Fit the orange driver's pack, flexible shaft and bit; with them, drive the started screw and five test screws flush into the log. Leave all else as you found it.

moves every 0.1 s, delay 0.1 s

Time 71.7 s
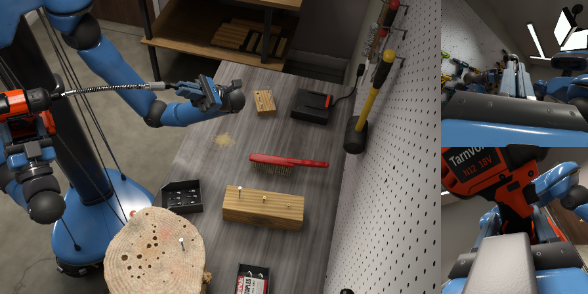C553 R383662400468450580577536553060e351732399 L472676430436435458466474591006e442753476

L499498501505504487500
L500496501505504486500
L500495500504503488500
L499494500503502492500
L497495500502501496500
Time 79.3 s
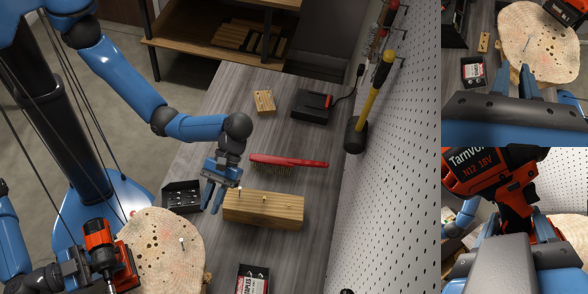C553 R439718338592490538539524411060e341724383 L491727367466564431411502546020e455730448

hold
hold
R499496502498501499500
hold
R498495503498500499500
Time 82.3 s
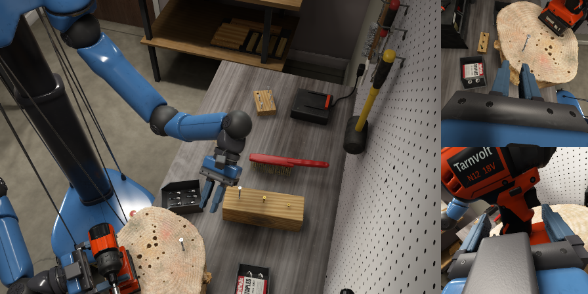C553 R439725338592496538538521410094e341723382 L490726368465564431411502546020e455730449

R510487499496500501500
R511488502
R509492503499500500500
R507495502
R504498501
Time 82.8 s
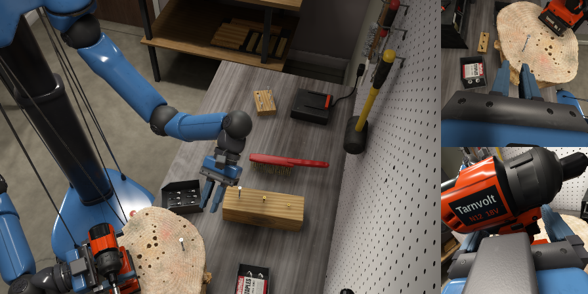C553 R445718337592500538538516409094e345716380 L490726368465564431411502546020e455730449

hold
hold
R499499501500500500478
hold
hold
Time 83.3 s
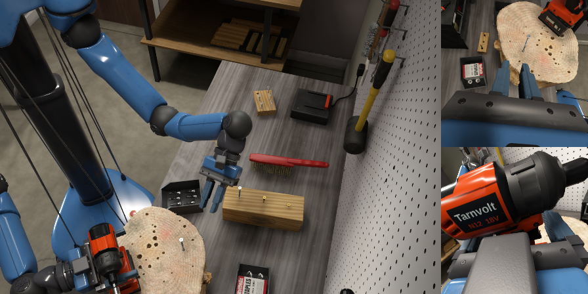C553 R446718338592500538538516409094e345716380 L490726368465564431411502546020e455730449

R500500500
L500500500
hold
R500499500500500500492
hold
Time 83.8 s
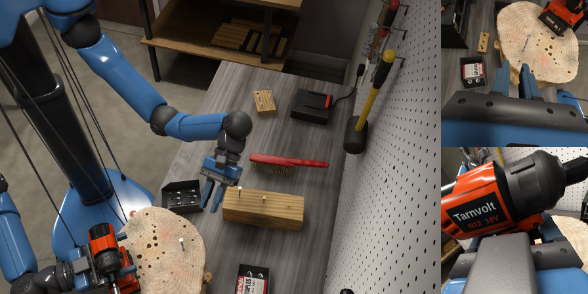C553 R446718338592500538538516409066e345716380 L490726368465564431411502546020e455730449

R500497501
hold
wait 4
R500497501 L500500500
R501496501
hold
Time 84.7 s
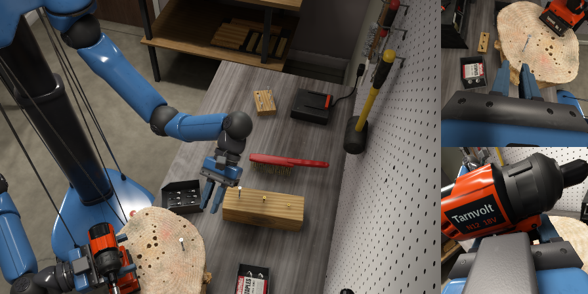C553 R446718337592500538538516409065e345716380 L490726368465564431411502546020e455730449

hold
hold
R500497502 L499499500
R500495501 L498500499
R500493501 L496501498
R499490501 L495501498
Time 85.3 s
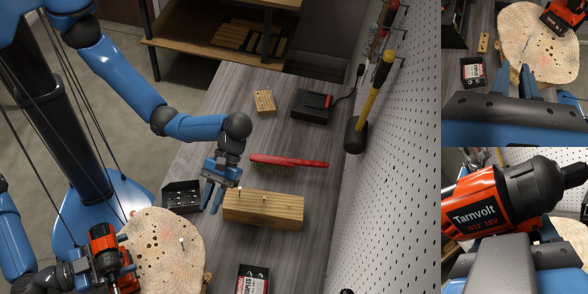C553 R446717337592499538538516409065e345715380 L490727367465564431411502546020e455730448

R499484502 L494501498
R498478503 L494501498
R496473509499499501500 L494500498501500500500
R493473516500498502500 L494500498
R492479521501497502500 L495501498
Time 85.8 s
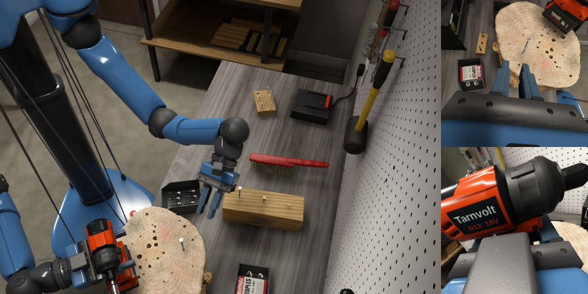C553 R446710338592500539538518409065e345716381 L488728365465564432411502547020e454731447

R491484523501496501500 L495501498
R489485527501495502500 L495501498
R488484531502495502500 L494501498
R486484535503494502500 L494500498
R485483538503493503500 L495500499500500499500
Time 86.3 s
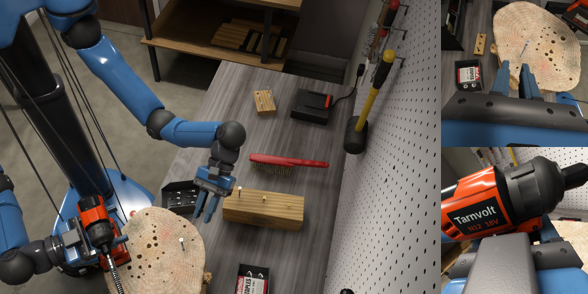C553 R441702351589502545544524413065e343726386 L486729362465565432412501547020e452732446

R485483539502493503500 L495500499
R485483538502494503500 L494500498501501500500
R485484537503494503500 L495500497
R486484536503493502500 L495501497
R487485534503494502500 L495501497
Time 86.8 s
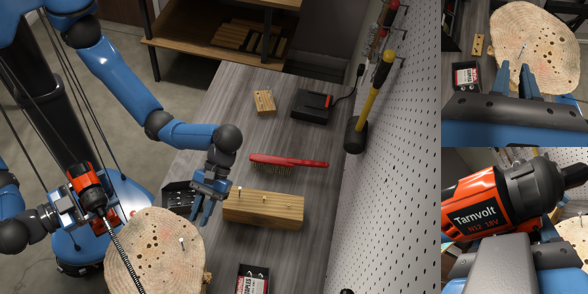C553 R434695371583503555551534421065e342734392 L483730360465566433412501547020e451732445

R487486532502494502500 L495501498
R487487532502494502500 L495500498
R487487534502494503500 L494500498
R486489535503494503500 L494501497
R486490533503494502500 L495501497501500500500
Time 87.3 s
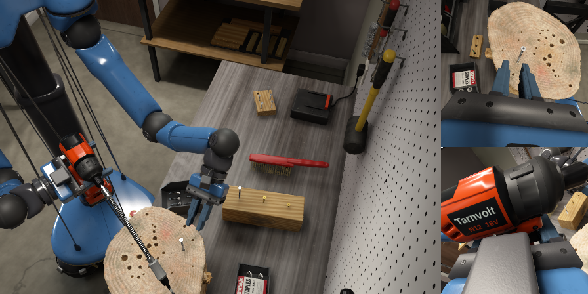C553 R427689388577503564557542430065e342738397 L481731358465566433412501547020e450732444

R486489533503494502500 L495501498
R486489533503494503500 L495501498
R486490533502494503500 L495501497
R487491532502495502500 L495501497
R489493527502496502500 L494501497
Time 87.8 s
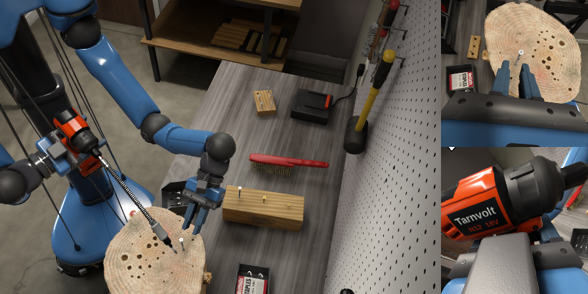C553 R420685406569501572562550440065e341742403 L479733356465566434412501547020e448733443

R491496520501496502500 L494501497
R494502512500497501500 L495501497
R497508505 L495501497501501500500
R498509501 L496501497
R499506501 L497500498
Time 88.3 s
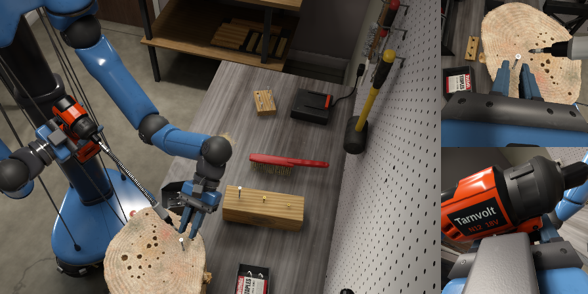C553 R417686415565500576564554445065e340746407 L476734354464567435412500548020e447733442

R499502501
hold
hold
hold
hold
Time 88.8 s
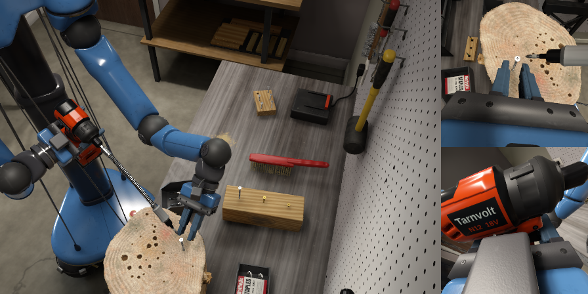C553 R417688415565500576564554445065e339747408 L476734353464567435412500548020e447733441

hold
R498498501
hold
hold
R499498502
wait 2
R500500500
R501502498 L498499501
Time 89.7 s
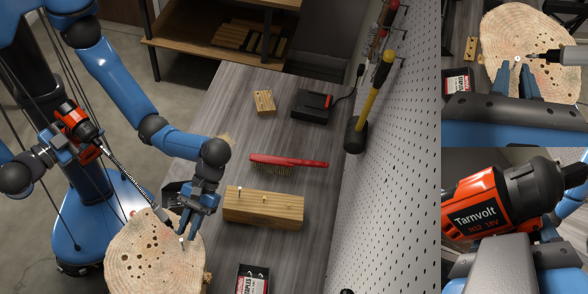C553 R417689415565500576564554445065e339747408 L476734353464567435412500548020e447733441

R502504497
R503506498 L499499501
R502505499
R500503500
R499502501
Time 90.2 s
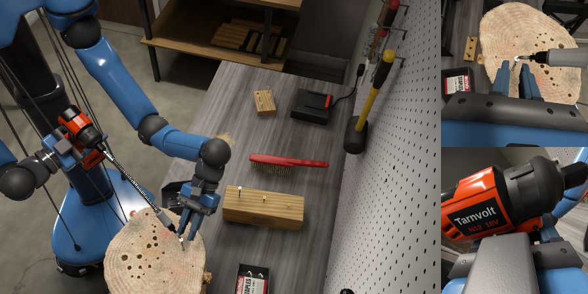C553 R418692414565500576564554445065e338748409 L475734353464567435412500548020e446733441

R498502502
R497502503
R496503504
R496503504
R497501503
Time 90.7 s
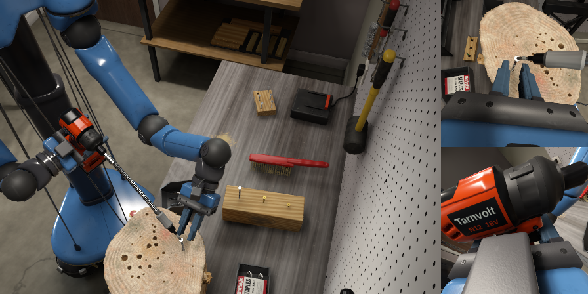C553 R418695414565500576564554445065e337749410 L475734353464567435412500548020e446733441

R498499502
hold
hold
hold
L499496503497501499515
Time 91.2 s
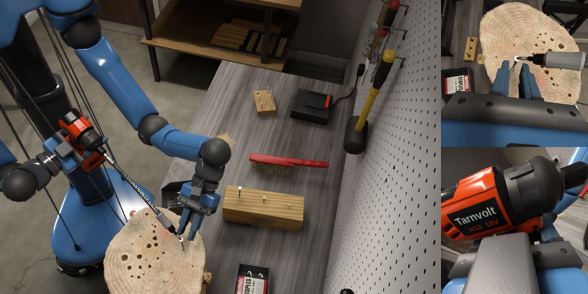C553 R417696415565500576564554445065e336750411 L475734353464567435412500548020e446733441

L499493506494503498500
L498493506490505498500
L496493505486507498500
L495493504485508497500
L495493504485508497500
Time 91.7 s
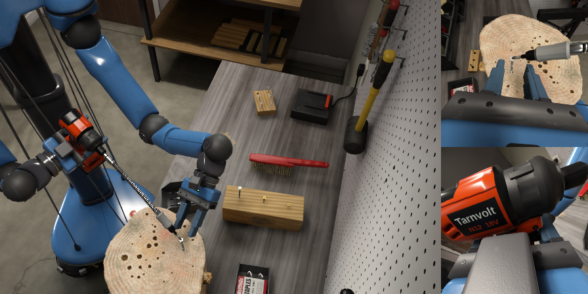C553 R417696415565500576564554445065e336750411 L474732355460556427417512555035e446736445

L495493504484508497500
L494494505484508497500
L495493505485507497500
L495493505485507497500
L494493505485508497500
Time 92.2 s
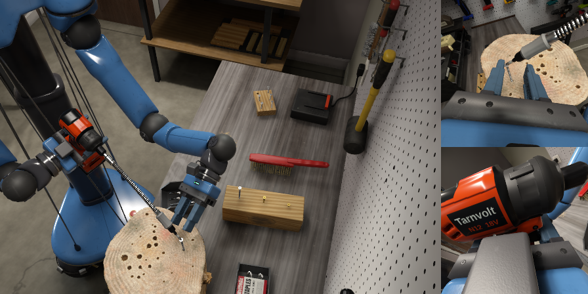C553 R417696415565500576564554445065e336750411 L472728357452536420427533559035e445741450

L494494505485508497500
L494494506485508497500
L495493506484508498500
L495493506484508498500
L494493506485508497500
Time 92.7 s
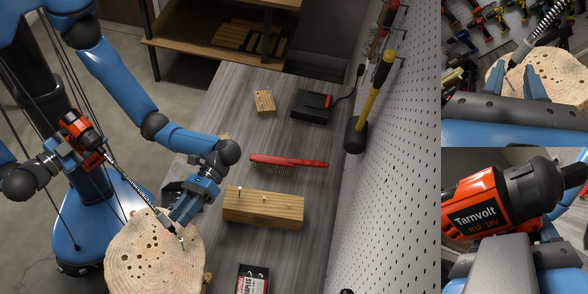C553 R417696415565500576564554445065e336750411 L470725360441515421438554557035e445743453

L494493506485508496500
L494493507485508497500
L494494507485508497500
L494494507485508497500
L493493506485508497500
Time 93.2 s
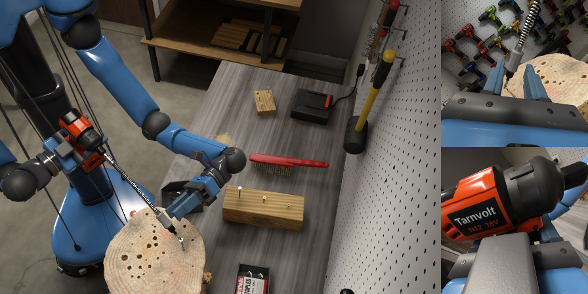C553 R417696415565500576564554445065e336750411 L467722363430497429450573547035e446742453

L490494503486507497500
L486495496491505498500
L482496489
L484496488
L487497492
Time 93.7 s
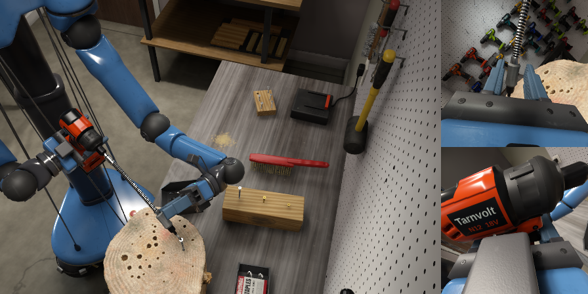C553 R417696415565500576564554445065e336750411 L461720361423488437456581538035e446740450

L493498497
hold
hold
L500499501500500500464
hold
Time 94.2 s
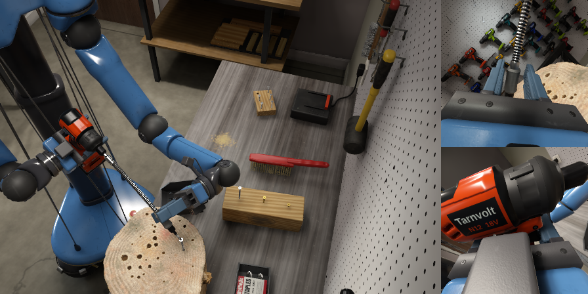C553 R417696415565500576564554445065e336750411 L458720359424488437456581538035e444741449

hold
L498498501
hold
hold
L499499501
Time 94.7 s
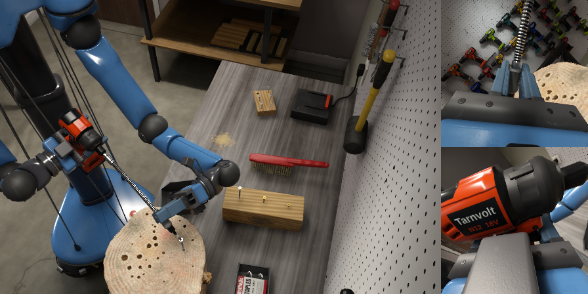C553 R417696415565500576564554445065e336750411 L458720359424488436456581538020e444740449

hold
hold
R503495498498500500500 L500496500502500503500
R507493494498500499500 L502493499505500507500
R512492490498500498500 L504490497508500510500
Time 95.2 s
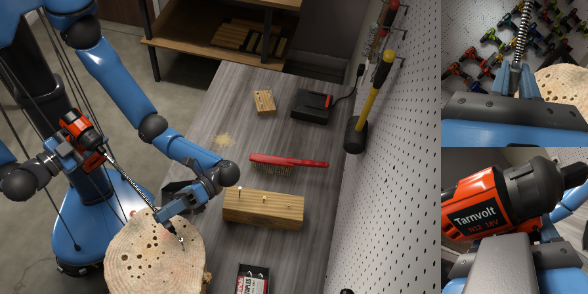C553 R418695414565501576564553444066e337750410 L459719358424487436453578541020e444740449

R516493487498500498500 L505488496510500512500
R518493485498500499500 L506488496510501513500
R518493484498500500500 L506488496510501514500
R518493485499500500500 L506489496510500513500
R517493485500500500500 L505489496510500513500
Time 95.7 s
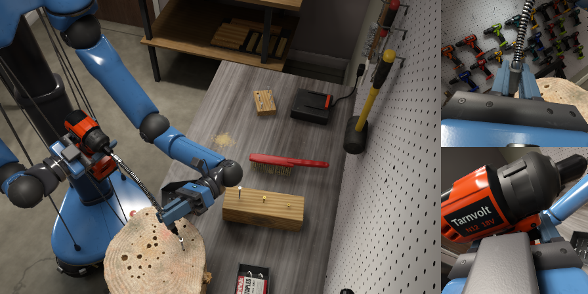C553 R426691407565501576568545441067e343743405 L463714355428483433437555554020e446738447

R517493485500500500500 L506490495510501513500
R517492485499500500500 L506490495510501513500
R517492486499500501500 L506490495510501513500
R517492486499500501500 L506491495510500513500
R516492486499501500500 L506492495510500513500
